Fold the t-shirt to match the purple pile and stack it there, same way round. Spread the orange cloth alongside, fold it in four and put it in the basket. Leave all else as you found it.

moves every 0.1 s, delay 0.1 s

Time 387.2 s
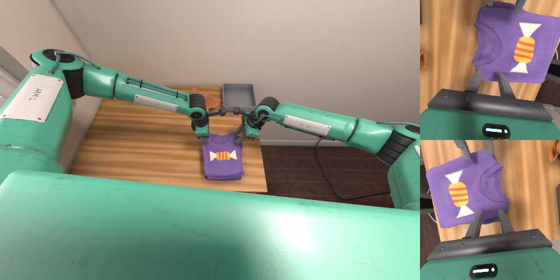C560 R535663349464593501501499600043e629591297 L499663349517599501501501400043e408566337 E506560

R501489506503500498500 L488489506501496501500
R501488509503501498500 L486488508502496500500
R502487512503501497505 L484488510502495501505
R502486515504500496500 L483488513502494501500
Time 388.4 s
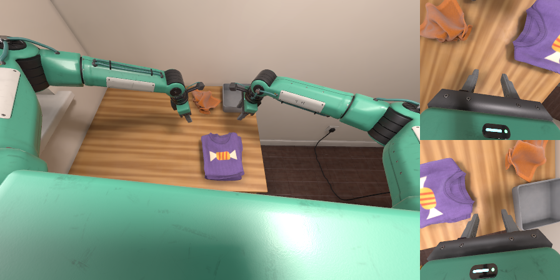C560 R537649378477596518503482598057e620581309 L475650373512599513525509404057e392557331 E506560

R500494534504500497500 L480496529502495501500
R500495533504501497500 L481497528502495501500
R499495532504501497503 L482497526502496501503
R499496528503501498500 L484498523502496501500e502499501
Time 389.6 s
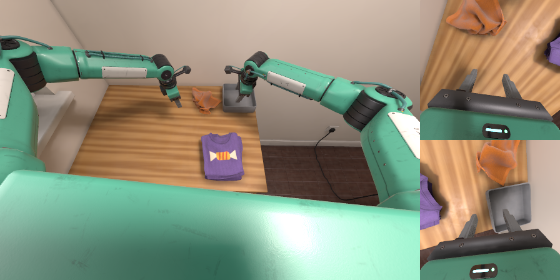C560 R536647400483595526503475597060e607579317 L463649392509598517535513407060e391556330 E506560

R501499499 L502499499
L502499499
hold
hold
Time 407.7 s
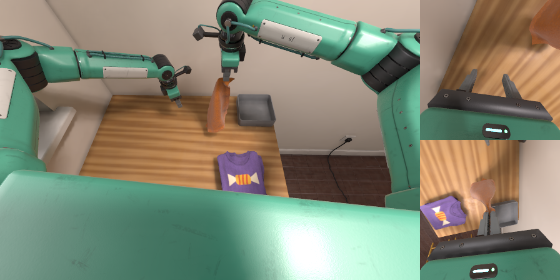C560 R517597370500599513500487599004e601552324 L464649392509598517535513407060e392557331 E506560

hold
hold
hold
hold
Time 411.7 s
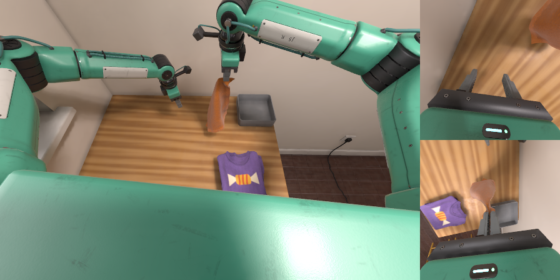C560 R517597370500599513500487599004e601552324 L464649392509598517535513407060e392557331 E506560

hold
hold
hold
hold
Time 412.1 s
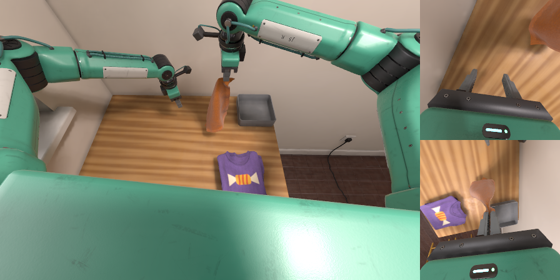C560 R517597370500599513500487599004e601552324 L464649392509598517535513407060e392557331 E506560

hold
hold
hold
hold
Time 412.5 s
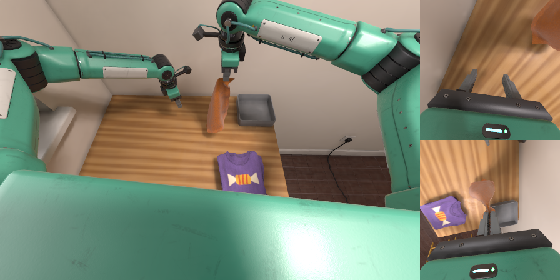C560 R517597370500599513500487599004e601552324 L464649392509598517535513407060e392557331 E506560

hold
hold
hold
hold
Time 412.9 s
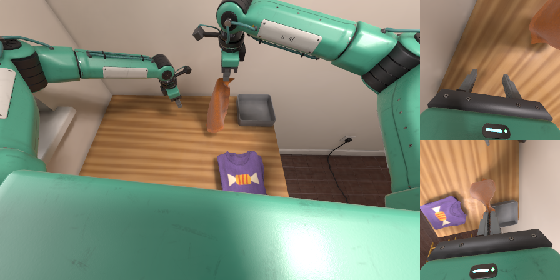C560 R517597370500599513500487599004e601552324 L464649392509598517535513407060e392557331 E506560

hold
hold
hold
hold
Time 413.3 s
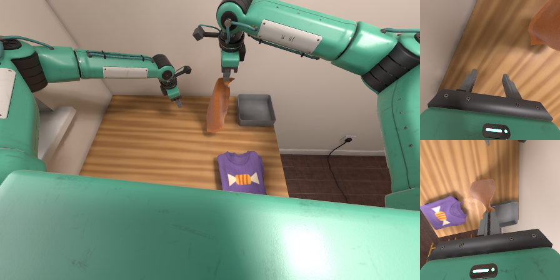C560 R517597370500599513500487599004e601552324 L464649392509598517535513407060e392557331 E506560

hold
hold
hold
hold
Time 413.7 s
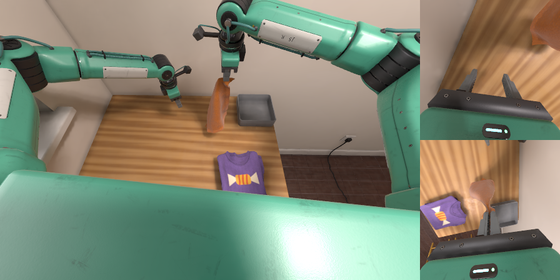C560 R517597370500599513500487599004e601552324 L464649392509598517535513407060e392557331 E506560

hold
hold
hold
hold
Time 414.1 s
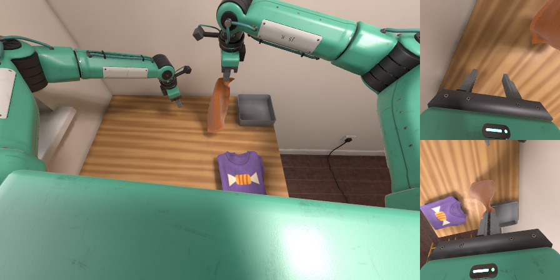C560 R517597370500599513500487599004e601552324 L464649392509598517535513407060e392557331 E506560

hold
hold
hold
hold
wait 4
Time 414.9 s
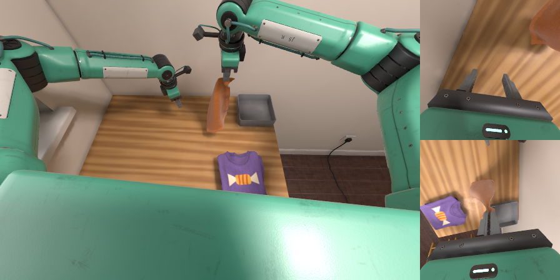C560 R517597370500599513500487599004e601552324 L464649392509598517535513407060e392557331 E506560

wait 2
R500498498501503501500
R500497498500506501500
R501497498500507501500
R501498498500508502500
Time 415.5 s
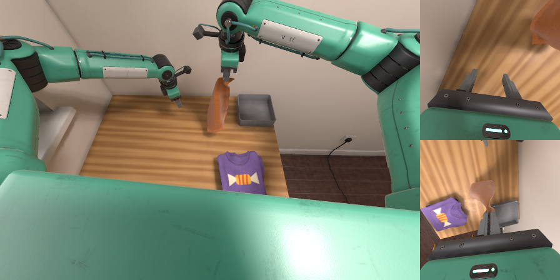C560 R517597370500599513506487599004e601552324 L464649392509598517535513407060e392557331 E506560

R501498498500509502500
R501497498499509502500
R501497498499510502500
R501497498500511502500
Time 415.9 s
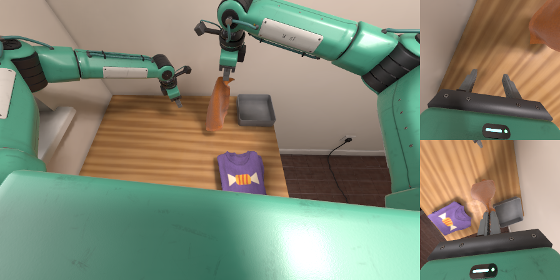C560 R517596370498599512519488598004e602552323 L464649392509598517535513407060e392557331 E506560

R501497498500512502500
R501497498499512503500
R501497498499512503500
R501497498499513503500
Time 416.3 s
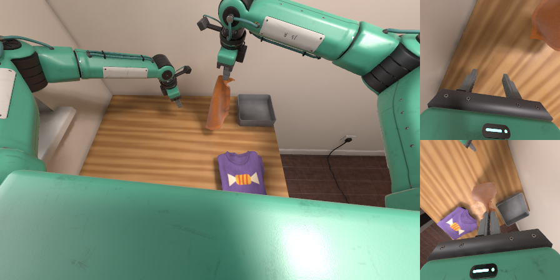C560 R517595369497599512536490593004e602553323 L464649392509598517535513407060e392557331 E506560

R500497498499514503500
R500496498499514503500
R501496498499514503500
R501497497499515503500
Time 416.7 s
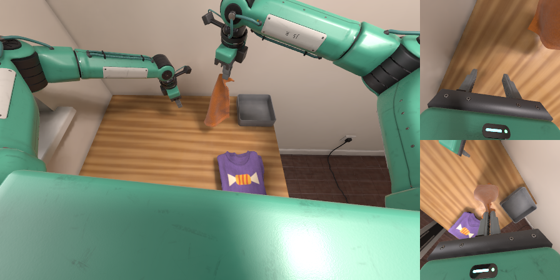C560 R517594369495599511554493584004e603553323 L464649392509598517535513407060e392557331 E506560

R501497497499515503500
R501496498499515503500
R501496498499515503500
R500496498500514503500
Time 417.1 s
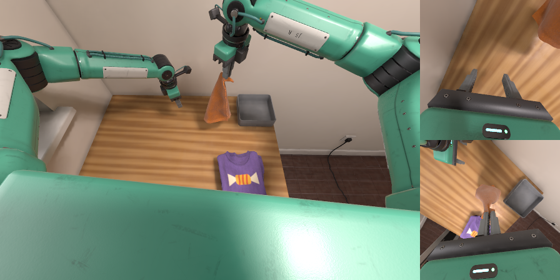C560 R517593369493599511572497570004e604554323 L464649392509598517535513407060e392557331 E506560

R500496498500514503500
R500497498499515503500
R500497498499514503500
R501496498499514503500
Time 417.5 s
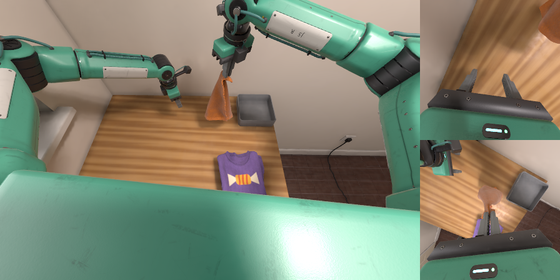C560 R517592369491599511585502553004e604554322 L464649392509598517535513407060e392557331 E506560

R501496498499514503500
R501496498499513503500
R500497498499513503500
R500497498499513503500
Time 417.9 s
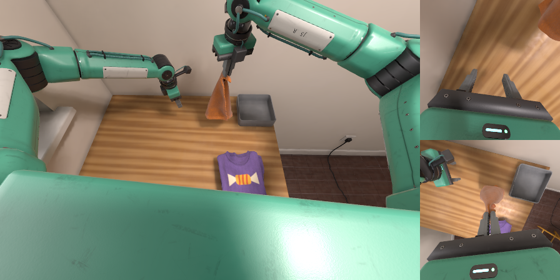C560 R517591368489599512594506535004e605554322 L464649392509598517535513407060e392557331 E506560

R501497498500512502500
R501497498500511502500
R501497498499510502500
R501497498499510502500
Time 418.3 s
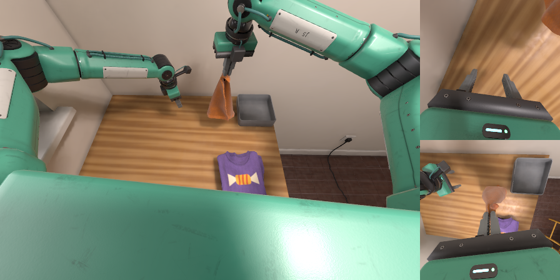C560 R517590368488598513598510518004e606555322 L464649392509598517535513407060e392557331 E506560

R501497499500509502500
R500497499500508502500
R500498498500508502500
R501498498500507502500
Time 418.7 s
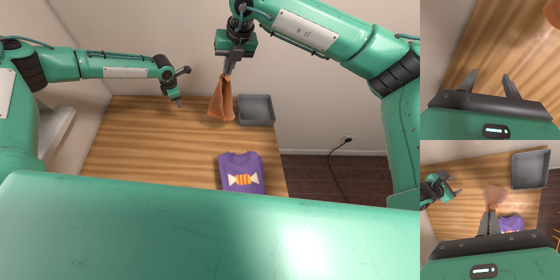C560 R517589368487598514599512505004e606555321 L464649392509598517535513407060e392557331 E506560

hold
hold
hold
hold
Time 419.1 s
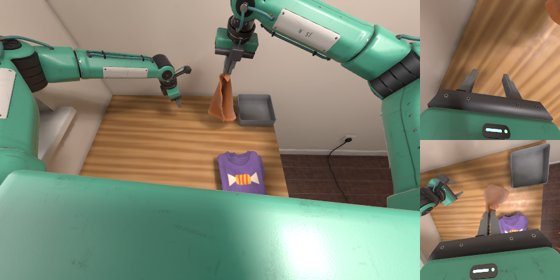C560 R517589368486598514599514501004e607555321 L464649392509598517535513407060e392557331 E506560

hold
hold
hold
hold
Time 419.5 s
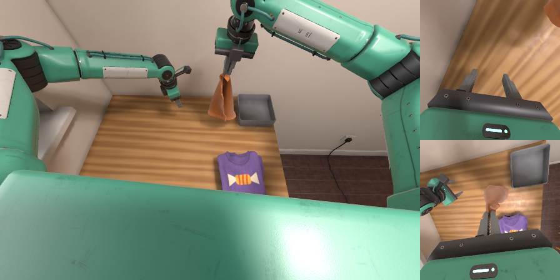C560 R517589368486598514599514501004e607555321 L464649392509598517535513407060e392557331 E506560

hold
R500499499500501500500
hold
hold
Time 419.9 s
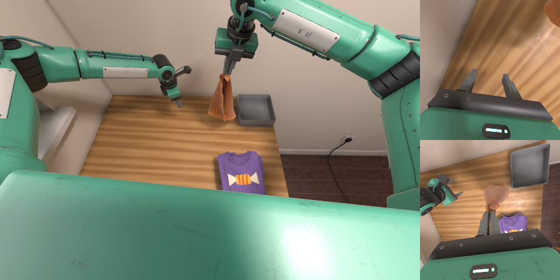C560 R517589368487598514599514500004e606555321 L464649392509598517535513407060e392557331 E506560

hold
hold
hold
hold
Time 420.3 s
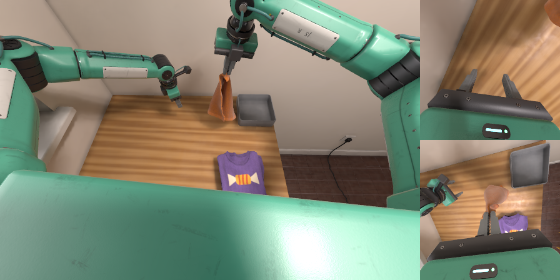C560 R517589368487598514599514500004e606555321 L464649392509598517535513407060e392557331 E506560

hold
hold
hold
hold
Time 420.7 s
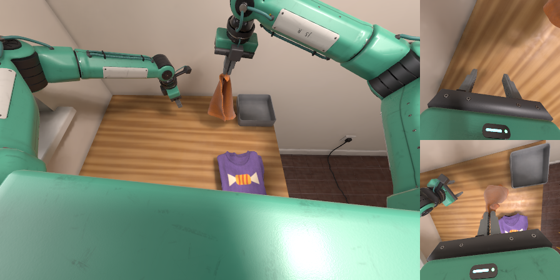C560 R517589368487598514599514500004e606555321 L464649392509598517535513407060e392557331 E506560

hold
hold
hold
hold
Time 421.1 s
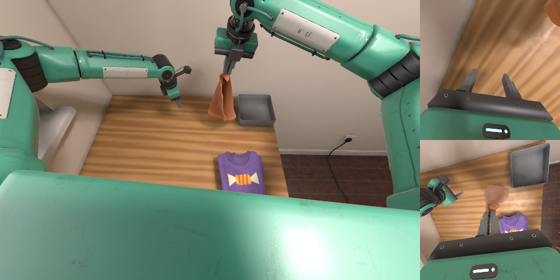C560 R517589368487598514599514500004e606555321 L464649392509598517535513407060e392557331 E506560

hold
hold
hold
hold
hold
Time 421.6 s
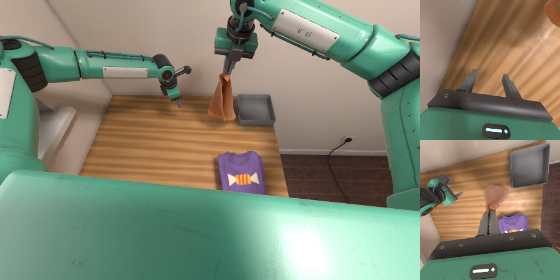C560 R517589368487598514599514500004e606555321 L464649392509598517535513407060e392557331 E506560

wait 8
L501498498
L502497492501497499500
L503495485503495498500
L504494481503494498500
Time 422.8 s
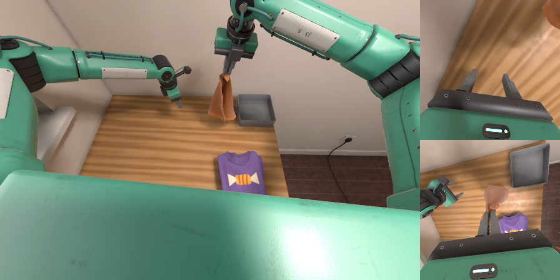C560 R517589368487598514599514500004e606555321 L464649389509598520538515409060e390556329 E506560

R501498498500500500500 L504493479503493497500
R501499498 L506493478504492497500
L507493478504491497500
L510493477504490496500e495498497
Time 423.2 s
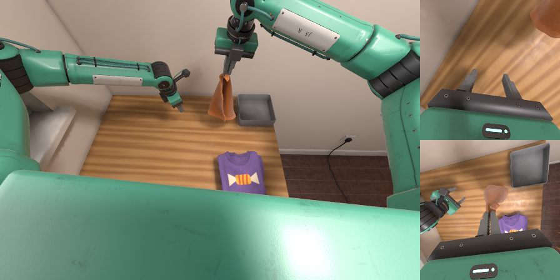C560 R517589368487598514599513501004e607555321 L467646381511596526550518415060e385555327 E506560

L511493476505490496497
L512493476505490496500
L514493476505489496500
L517494476505488496500
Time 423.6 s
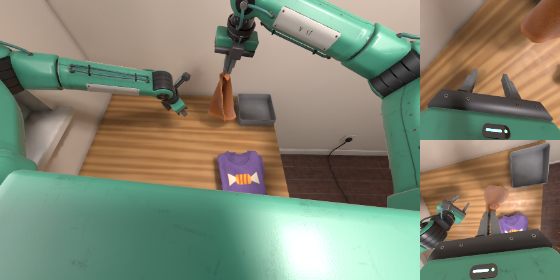C560 R517588368487598514599513501004e606555322 L471642371512593535564520426057e384555326 E506560

L519494477505488496500
L520494478506488495500
L521495479506487495500
L522495480506487495500
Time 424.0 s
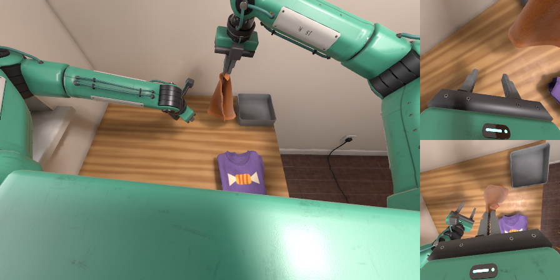C560 R517588368487598514599513501004e606555322 L479640362510589545578521441057e387561328 E506560

L524495481506487495497e524515511
L525496483506486495500e528513513
L526497485507486495500
L525498486507487495500
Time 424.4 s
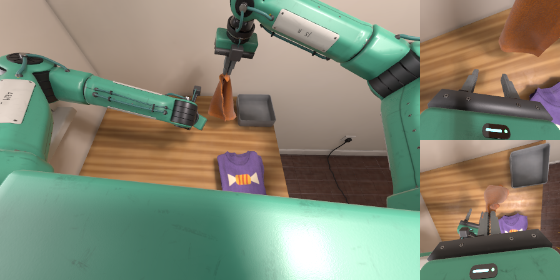C560 R517589368487598514599513501004e606555322 L490640355506583555589520460054e398568333 E506560

L525497488506487495500
L525497490506487496500
L525498492506487496500e536517508
L524499494506487495500e535516506
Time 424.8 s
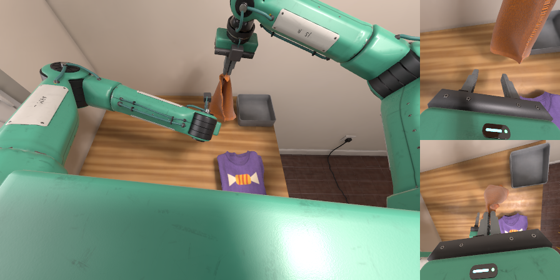C560 R517589368487598514599513501004e606555322 L500639351500578563597516480054e413577336 E506560

L523500495506488495497e533516504
L521500497506489496497
L520499498506489496500
L518500499505489496500
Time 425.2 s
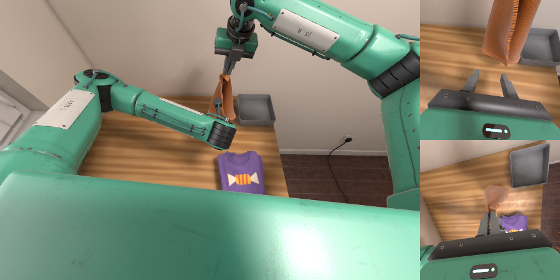C560 R517589368487598514599514501004e606555321 L510639350493572569599511499051e427583337 E506560

L517501500505489496500
L515501502505490497500
L514500502505491497500e521506499
L512500502504492497500
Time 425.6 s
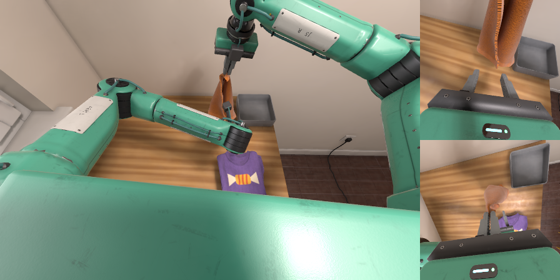C560 R517589368487598514599514501004e606555322 L516640351485568572599505515051e437588337 E506560

L511501502504493497500
L509501503503494497500
L507500503503494498500
L504499501
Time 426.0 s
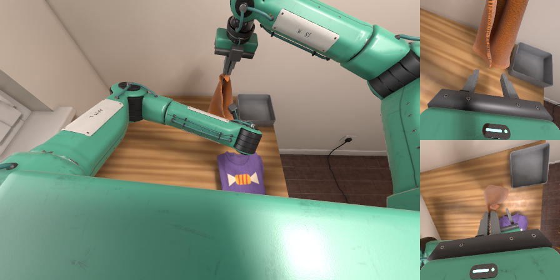C560 R517589368487598514599514501004e606555322 L521640352481565574597501525051e443591335 E506560

hold
hold
hold
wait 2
L498499499
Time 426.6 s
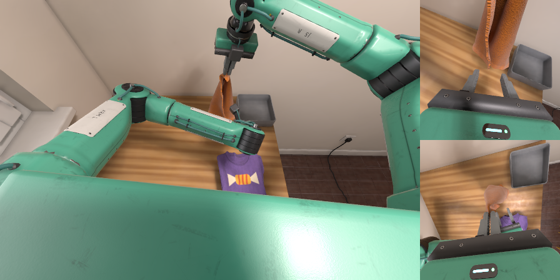C560 R517589368487598514599514501004e606555322 L521640352480564574597500526051e444591335 E506560

hold
hold
hold
L498500501500500499497
L496501502500500499495
